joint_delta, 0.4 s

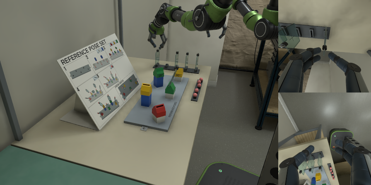R joints 41 -4 120 30 -90 142, 397 -413 181, -4 10 -99, -99 -10 3, 54, tips 0 -36 145, 12 35 146, -12 35 146. L joints -34 33 59 -23 -53 -117, 651 -156 137, 9 -33 -94, 97 25 0, 19, tips 0 18 146, 12 -17 147, -12 -17 146. Torso joints 769. Base. Camera -48 1041 550, 51 -72 -47, -82 -57 0

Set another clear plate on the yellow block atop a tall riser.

R500500500500500500501t500500500i500501500m500501500 L500515393467583550500t500500501i500500500m500500500 B500500500
